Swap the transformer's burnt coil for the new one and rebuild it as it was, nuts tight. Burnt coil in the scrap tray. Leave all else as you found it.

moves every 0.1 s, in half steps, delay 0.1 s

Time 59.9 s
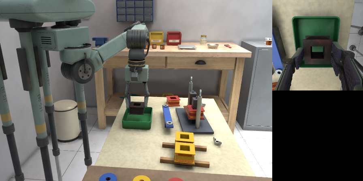C520 R498589455500600500401500512055e496531545

R502512499
R502524499
R500534500
R500538500
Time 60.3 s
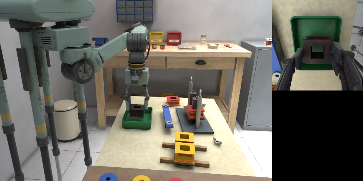C520 R498594454500600500401500512055e497533545

R500532500
R500520500500500500510
R500508500500500500507
R500502500
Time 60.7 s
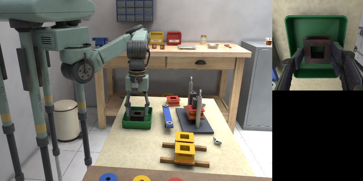C520 R498599454500600500401500512061e498535545

hold
hold
hold
R500486500
R501470502
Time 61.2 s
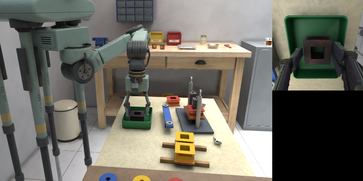C520 R498598454500600500401500512063e498534545

R510458512502498499500
R522454523500496500509
R541468544500494500500
R559484562500492500500
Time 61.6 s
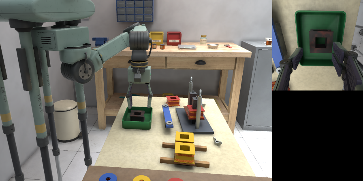C520 R503590460500600500400500509067e493533549

R569494573500490500500
R572498577500488500500
R575500580502488499500
R576500582502488499500
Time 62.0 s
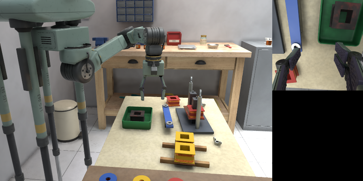C520 R519589476500600499400500501072e484539559

R574500579502490499500
R574500579502490499500
R571506576502490499500
R561516564502490499500
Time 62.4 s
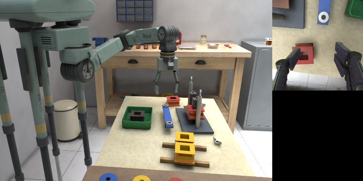C520 R534589493500600499400500493072e479543564

R540522543
R521522521502498499500
R508514506
hold
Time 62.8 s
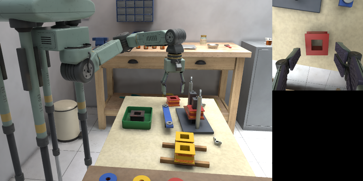C520 R540593500500600500400500490072e479545565

hold
hold
R500514500
R500530500500498500500
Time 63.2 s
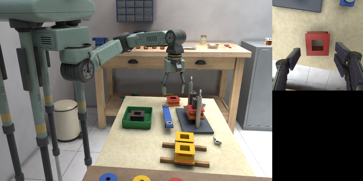C520 R540594499500600500400500490072e479546565

R500532500
R499526498500500500480
R499516498
R500508500
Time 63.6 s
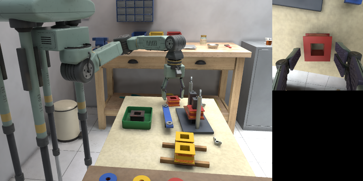C520 R540600499500600500401500490067e479548565

hold
hold
R500500500500500500493
hold
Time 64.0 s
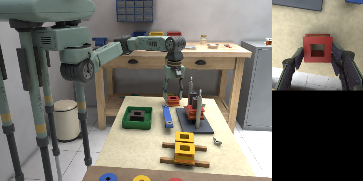C520 R540600499500600500401500490056e479549565

hold
R500500500500500500504
hold
hold
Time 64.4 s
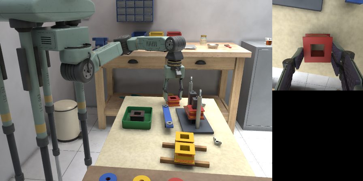C520 R540600499500600500401500490055e479549565

R500486500
R500468500
R500440500
R500414500
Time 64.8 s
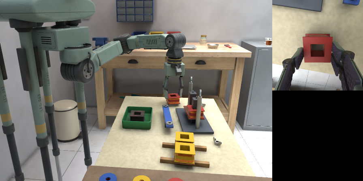C520 R540594499500600500401500490055e479545565

R500398500
R500396497
R505398488
R510406475500502500500
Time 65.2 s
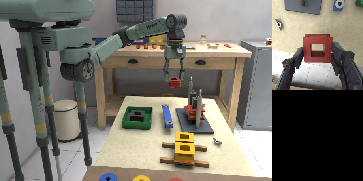C520 R540571498500600500401500490055e479535561

R518424453500506500500
R525440434500506500500
R531456417502508499500
R534466407502510499500
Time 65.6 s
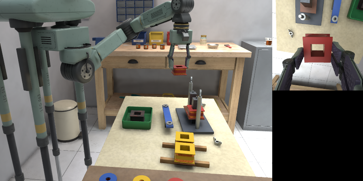C520 R545558485500600500400500495055e489526549

R533472410500510500500
R533478413499508498500
R526502430499506498500
R518526447499504498500
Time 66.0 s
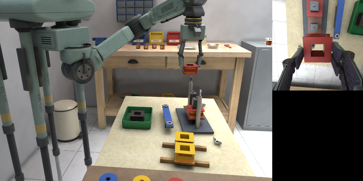C520 R552554467499600501400499501055e500523534

R510552472499502498500
R507568486499502498500
R503562495
R500540500
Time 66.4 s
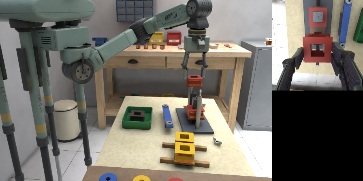C520 R554567462500600500400500502055e503528534

R498516501
R498504501
hold
hold
R500506500
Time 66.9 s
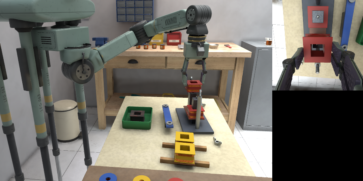C520 R554569462500600500400500502055e503529535

R500514500
R500518500
R500518500
R500526500
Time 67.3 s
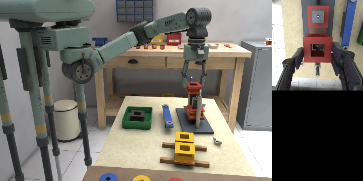C520 R554573462500600500400500502055e504531535

R500536500
R500546500
R498550501
R498546501
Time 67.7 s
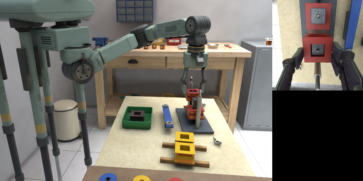C520 R554581462500600500400500502055e504536537

R500540500
R500528500
R500514500
R500506500
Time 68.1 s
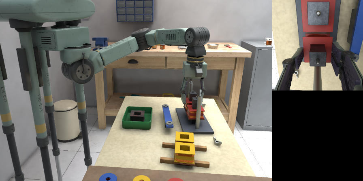C520 R554589462500600500400500502055e505539538

hold
hold
R500500500500500500516
hold
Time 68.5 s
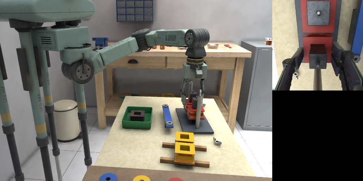C520 R554590462500600500400500502056e505539538

hold
hold
hold
hold
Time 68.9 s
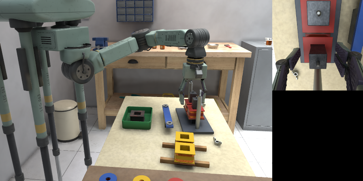C520 R554590462500600500400500502072e505539538

R498498501
R500486500
R500470500
R500442500
R499416498
